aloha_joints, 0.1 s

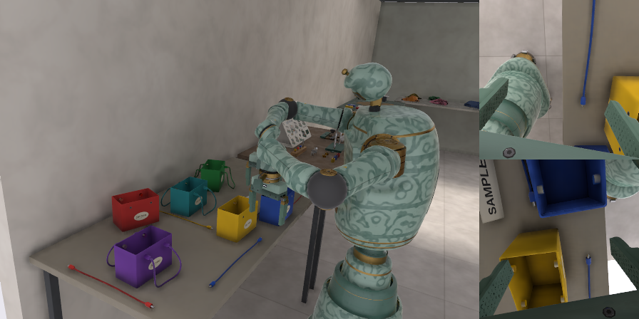R joints 106 7 -100 93 -112 97 -18, 439 32 170, 0 0 -100, -96 28 0, 110. L joints 93 60 -86 125 -129 111 86, 403 250 161, 0 1 -100, 84 -54 -1, 110. Torso joints 304. Base. Camera 346 1305 688, 14 -94 -31, -98 -17 6
[1.619, 1.043, -1.510, 2.174, -2.253, 1.933, 1.499, 1.00, 1.852, 0.116, -1.745, 1.618, -1.959, 1.687, -0.323, 1.00, 0.304, 0.000, 0.000, 0.000]

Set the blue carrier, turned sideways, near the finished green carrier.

[1.617, 1.045, -1.510, 2.170, -2.251, 1.929, 1.493, 1.00, 1.851, 0.110, -1.746, 1.609, -1.958, 1.688, -0.327, 1.00, 0.304, -0.027, -0.024, -0.026]
